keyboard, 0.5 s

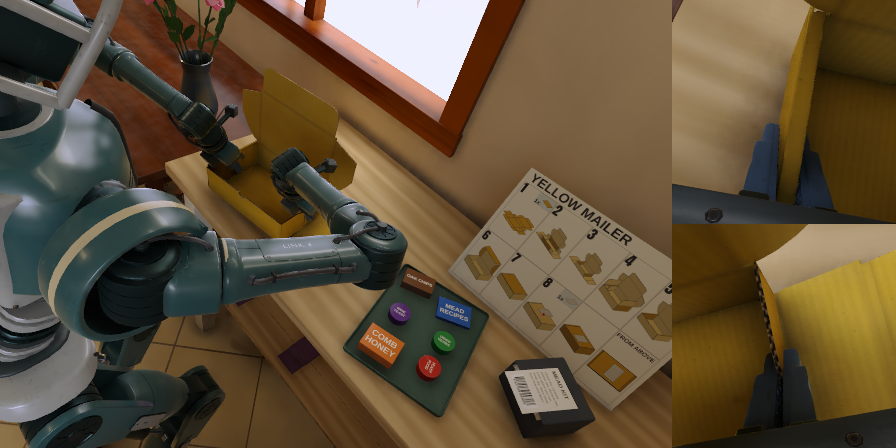R 69 737 728, 28 91 31, 75 -1 -66, 2. L -126 743 872, 33 86 39, 76 0 -65, 10. Base. Camera 773, 13 71 69, 98 -18 0

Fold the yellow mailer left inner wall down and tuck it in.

R> x2 L> a1 f18 w1 x1
